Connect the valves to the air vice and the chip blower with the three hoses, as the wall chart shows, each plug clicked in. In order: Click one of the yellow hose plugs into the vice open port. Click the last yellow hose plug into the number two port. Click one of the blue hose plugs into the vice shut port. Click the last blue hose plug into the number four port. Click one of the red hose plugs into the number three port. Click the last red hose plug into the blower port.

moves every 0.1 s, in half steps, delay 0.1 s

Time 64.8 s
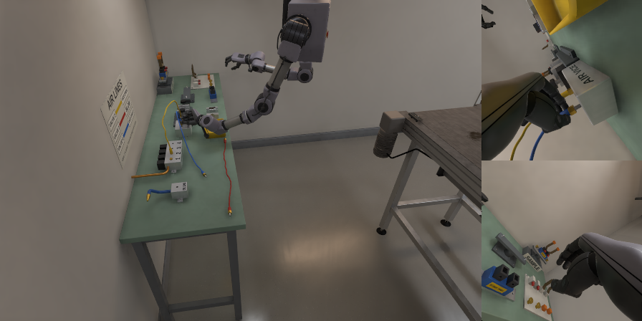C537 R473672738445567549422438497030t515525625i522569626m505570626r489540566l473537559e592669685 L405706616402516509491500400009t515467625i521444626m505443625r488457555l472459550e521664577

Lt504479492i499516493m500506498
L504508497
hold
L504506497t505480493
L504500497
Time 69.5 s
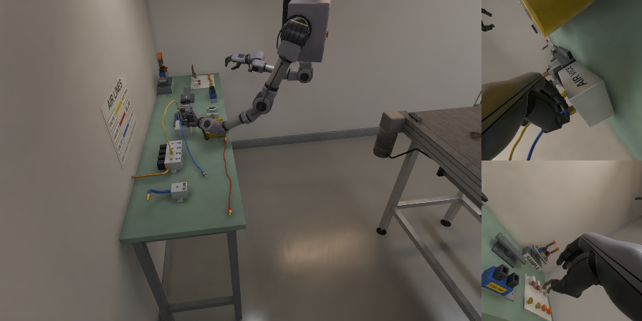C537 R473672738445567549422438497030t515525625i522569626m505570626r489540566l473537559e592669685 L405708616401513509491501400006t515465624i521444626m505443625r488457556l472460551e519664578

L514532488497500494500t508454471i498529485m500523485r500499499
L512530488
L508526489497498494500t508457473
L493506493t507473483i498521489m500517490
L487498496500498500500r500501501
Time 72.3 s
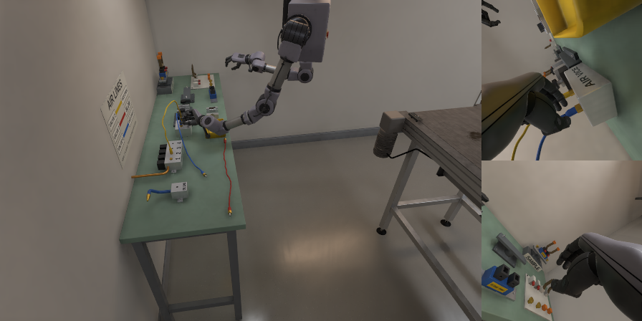C537 R473672737445568549422438497030t515525625i522569626m505570626r489540566l473537559e592669685 L406706615402518510491504401019t514470624i522435626m505436625r489460566l473462559e523665576

hold
hold
hold
L498500500
R498500500498500498500 Lt501504501i500497500m500497500
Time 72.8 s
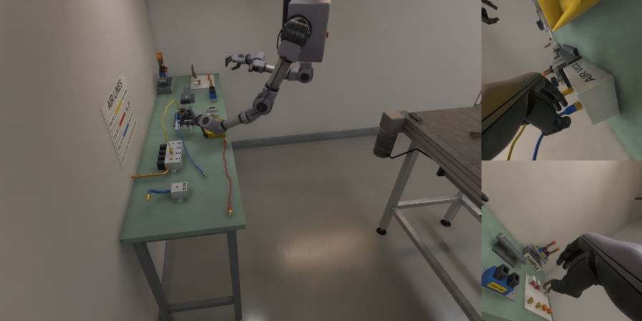C537 R473672738445568549422438497030t515525625i522569626m505570626r489540566l473537559e592669685 L404705615402518510491504401019t514470624i522435626m505436625r489460566l473462559e519664576

R495498497495502495500 Lt501506501i500495500m500495500
R489496494489502492500 Lt500505500m500495500
R482494488482500486500
R477490483475498483500 L504500499
R474486477473496482500 L510498501
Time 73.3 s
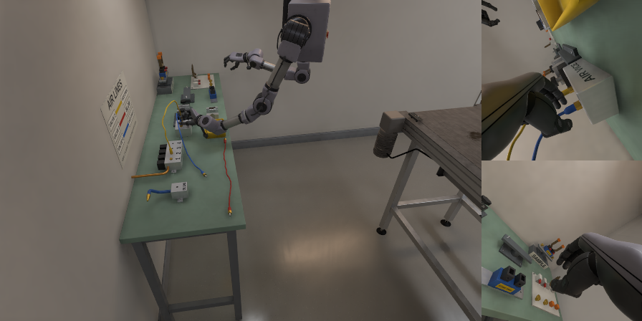C537 R471672736450574544418443503030t515525625i522569626m505570626r489540566l473537559e587670684 L404705615402518510491504401030t515475624i522431626m505431625r489460566l473462559e519664576

R474488473471494480500 L524496497
R476488471471492478500 L538494496
R479492469472490478500 L553488492502500500500
R481494466473490480500 L565480490506498499500
R483496464473488480500 L578472479512496496500
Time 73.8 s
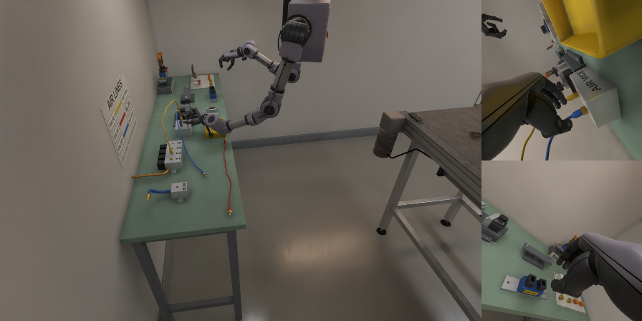C537 R465669727465592518408463509030t515525625i522569626m505570626r489540566l473537559e572669686 L413703614402518509491505401030t515476624i522430626m505430625r489460566l473462559e529667574

R485498466472488478500 L582466468518496495500
R487502464474486477500 L580460454523492493500
R489504463474486477500 L572456439527488490500
R491506463476486477500 L558454427529484488500
R493506467479488479500 L541456423528480486500
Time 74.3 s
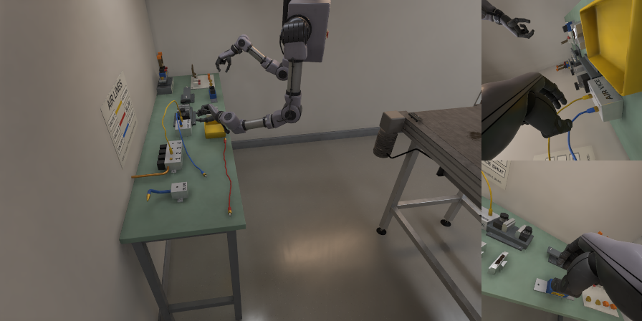C537 R463670716483598493401484504030t515525625i522569626m505570626r489540566l473537559e559666690 L433694603403524506500524403030t515476624i522430626m505430625r489460566l473462559e553669563

R494504471484490484500 L527456421528478484500
R497504480488492490500 L515462425526478484500
R498504488493496493500 L506466428524476482500
L498468434523476480500
L491472437523476480500
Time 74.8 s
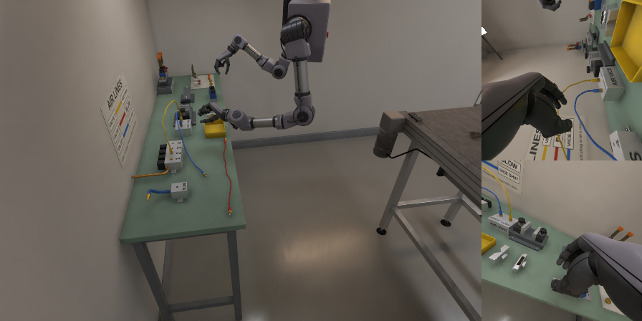C537 R462671710496598481400496498030t515525625i522569626m505570626r489540566l473537559e552664692 L439684583408539495524544413030t515476624i522430626m505430625r489460566l473462559e565666549

L485476441523476480500
L482480448523476480500
L479482453523474480500
L475484455523474480500
L472488462521476481500
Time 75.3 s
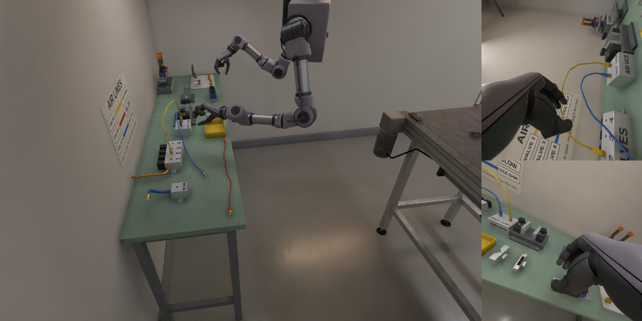C537 R462671710496598481400496498030t515525625i522569626m505570626r489540566l473537559e552664692 L436679570417555488546554430030t515476624i522430626m505430625r489460566l473462559e564662538

L471490466521476479500
L471494470521476479500
L472496474521476479500
L472500478521478479500
L478502485518484483500
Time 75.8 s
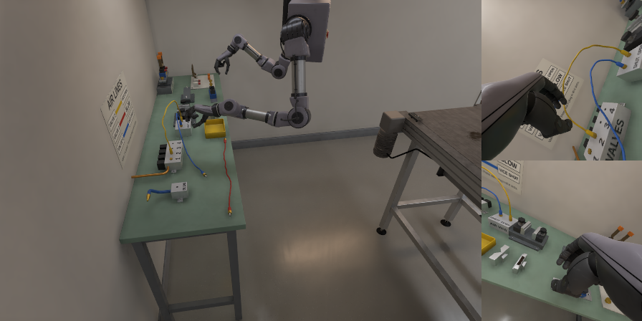C537 R462671710496598481400496498030t515525625i522569626m505570626r489540566l473537559e552664692 L429678560434574485571555455030t515476624i522430626m505430625r489460566l473462559e557662535

L485502492512488488500
L491502495507494491500
hold
hold
hold
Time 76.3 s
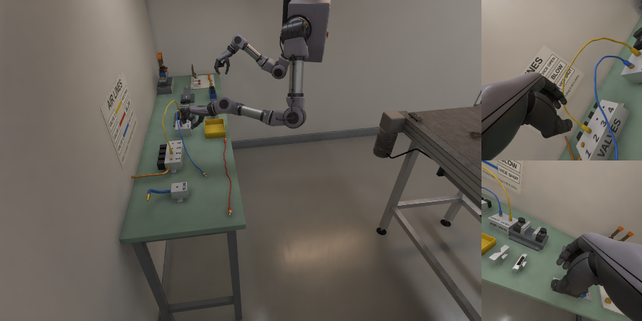C537 R462671710496598481400496498030t515525625i522569626m505570626r489540566l473537559e552664692 L427679558442580488578552465030t515476624i522430626m505430625r489460566l473462559e551662535

hold
B500502502
B500509507
B500518514
B499528521
B499537529
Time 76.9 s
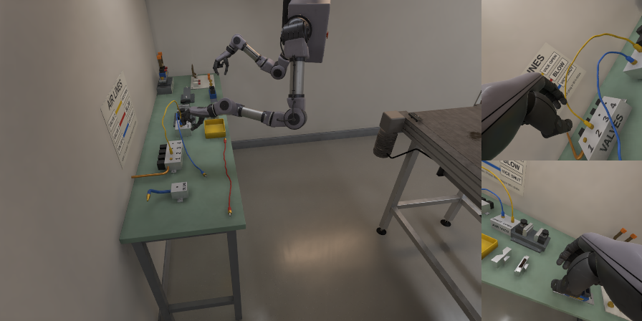C537 R460671707496598481400496497030t515525625i522569626m505570626r489540566l473537559e550664688 L427679555442580487579552466030t515476624i522430626m505430625r489460566l473462559e552662532

B498546536
B498553541
B498558545
B497563549
L500500502500498500500 B496568554
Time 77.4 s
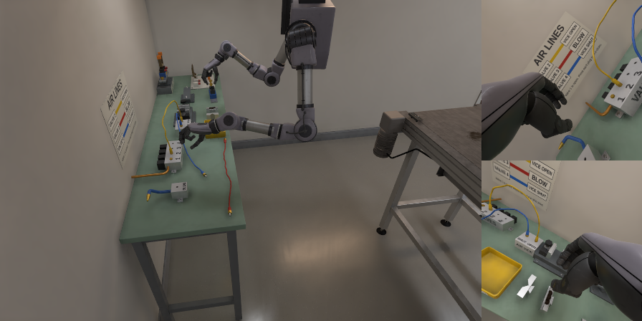C537 R445671665499598481402496483030t515525625i522569626m505570626r489540566l473537559e537664660 L433679509444580479582552477030t515476624i522430626m505430625r489460566l473462559e560662505

B496570555
B496571556
B496570554
B496570554
B497567552
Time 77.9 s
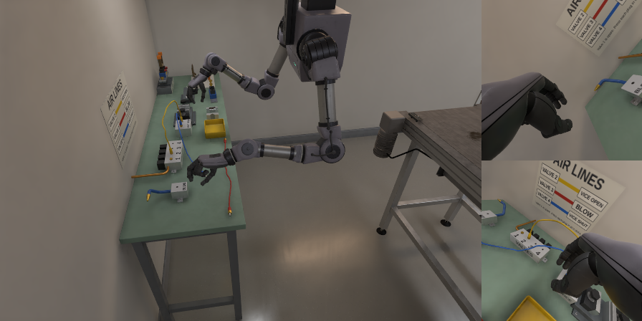C537 R433671601503598481407496464030t515525625i522569626m505570626r489540566l473537559e524664615 L452679447449580468585552495030t515476624i522430626m505430625r489460566l473462559e577662468

B497561548
B497555544
L500502502 B498550540
B499543534
B499534526
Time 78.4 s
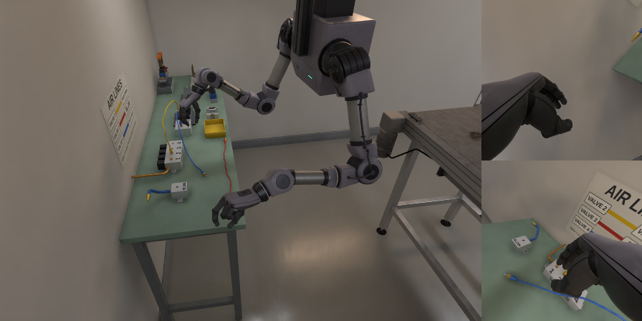C537 R433671545506598482414496448030t515525625i522569626m505570626r489540566l473537559e520664575 L479679396456580460585552509030t515476624i522430626m505430625r489460566l473462559e598662440

B499524519
B500515512
hold
hold
hold
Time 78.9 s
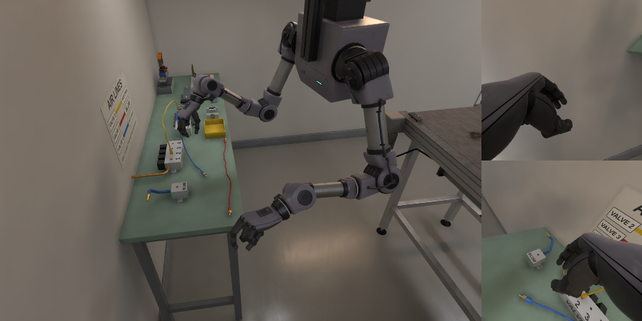C537 R435671525507598482418496443030t515525625i522569626m505570626r489540566l473537559e520664560 L491679379458580457584552515030t515476624i522430626m505430625r489460566l473462559e607662430

hold
hold
hold
R500502500
R502514498
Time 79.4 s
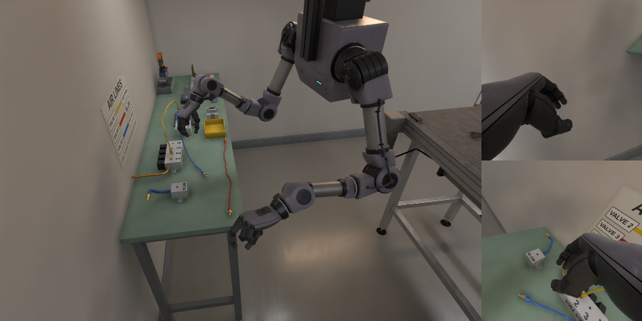C537 R435671526507598482418496443030t515525625i522569626m505570626r489540566l473537559e520664561 L490679380458580457584552515030t515476624i522430626m505430625r489460566l473462559e606662431

R503530495
R503554495500498502500
R504574497
R506590499500498500500
R506598501500498500500
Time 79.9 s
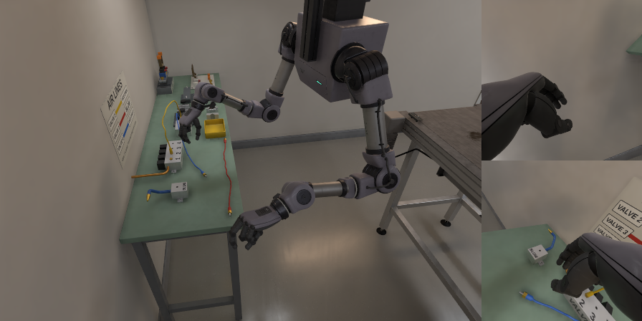C537 R436682525507598482418495442030t515525625i522569626m505570626r489540566l473537559e525665561 L490679380458580457584552515030t515476624i522430626m505430625r489460566l473462559e606662430

R507602503
R508602503500498502500
R510596503500498500500
R512584500500498500500
R508562499500498500500
